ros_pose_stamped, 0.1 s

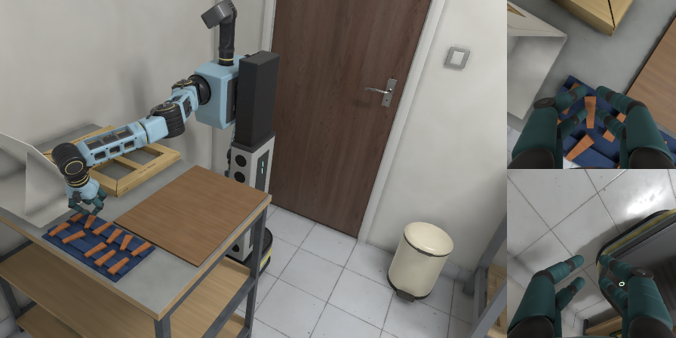R 149 -281 373, 0 0 -100, -83 56 0, 20, tips 19 -18 131, 19 18 131, -19 18 131, -19 -18 131. L 60 716 906, 16 -27 -95, -86 -51 0, 11, tips 19 13 131, 19 -14 131, -19 -14 131, -19 13 131. Base. Camera -755 1266 1634, 38 -76 -53, -87 -49 8
right_pose: {position: {x: 0.1491, y: -0.2806, z: 0.3733}, orientation: {x: 0.469, y: -0.883, z: -0.001, w: 0.001}}
right_gripper: {position: 0.0197}
right_thumb: {thumb_x: 0.0186, thumb_y: -0.0179, thumb_z: 0.1313}
right_index: {index_x: 0.0186, index_y: 0.0180, index_z: 0.1313}
right_middle: {middle_x: -0.0186, middle_y: 0.0180, middle_z: 0.1313}
right_ring: {ring_x: -0.0186, ring_y: -0.0180, ring_z: 0.1313}
left_pose: {position: {x: 0.0604, y: 0.7162, z: 0.9062}, orientation: {x: 0.858, y: -0.489, z: 0.138, w: 0.078}}
left_gripper: {position: 0.0112}
left_thumb: {thumb_x: 0.0186, thumb_y: 0.0135, thumb_z: 0.1310}
left_index: {index_x: 0.0186, index_y: -0.0139, index_z: 0.1311}
left_middle: {middle_x: -0.0186, middle_y: -0.0135, middle_z: 0.1312}
left_ring: {ring_x: -0.0186, ring_y: 0.0133, ring_z: 0.1307}
base: {forward: 0.0000, left: 0.0000, turn_left: 0.000}

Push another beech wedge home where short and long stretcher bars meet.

right_pose: {position: {x: 0.1491, y: -0.2808, z: 0.3732}, orientation: {x: 0.469, y: -0.883, z: -0.001, w: 0.001}}
right_gripper: {position: 0.0198}
right_thumb: {thumb_x: 0.0186, thumb_y: -0.0180, thumb_z: 0.1313}
right_index: {index_x: 0.0186, index_y: 0.0180, index_z: 0.1315}
right_middle: {middle_x: -0.0186, middle_y: 0.0180, middle_z: 0.1315}
right_ring: {ring_x: -0.0186, ring_y: -0.0180, ring_z: 0.1315}
left_pose: {position: {x: 0.0619, y: 0.7170, z: 0.9054}, orientation: {x: 0.857, y: -0.490, z: 0.138, w: 0.078}}
left_gripper: {position: 0.0111}
left_thumb: {thumb_x: 0.0186, thumb_y: 0.0134, thumb_z: 0.1311}
left_index: {index_x: 0.0186, index_y: -0.0143, index_z: 0.1310}
left_middle: {middle_x: -0.0186, middle_y: -0.0137, middle_z: 0.1308}
left_ring: {ring_x: -0.0186, ring_y: 0.0131, ring_z: 0.1308}
base: {forward: -0.0001, left: 0.0002, turn_left: 0.000}
